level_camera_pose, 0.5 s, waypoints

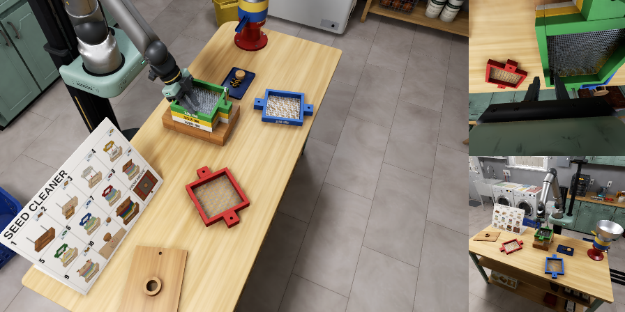R -128 888 826, 46 87 -18, 37 0 93, 28. Base. Camera 1052, 1 82 57, 100 -1 0
R468722456546587482537500593028 B500500500

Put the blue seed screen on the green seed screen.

R479710468547587483533500594028
